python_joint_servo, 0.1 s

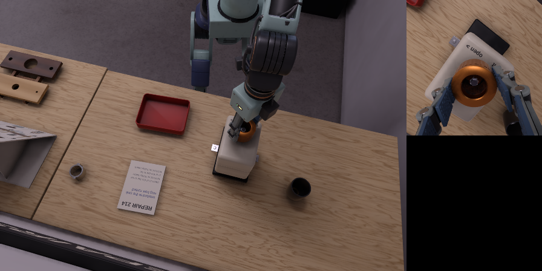R joints -13 26 -24 91 11 65 -48, 541 -42 184, 0 -1 -100, -58 82 -1, 57. Torso joints 278. Base. Camera 854 -179 820, -42 4 -91, 4 100 3
arm.servo_j([-0.231, 0.460, -0.413, 1.589, 0.188, 1.133, -0.838])
arm.gripper.move(0.057)
torso.move(0.278)
base.move(0.000, 0.000, 0.000)

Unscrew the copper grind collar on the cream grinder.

arm.servo_j([-0.164, 0.443, -0.316, 1.583, 0.139, 1.134, -1.268])
arm.gripper.move(0.044)
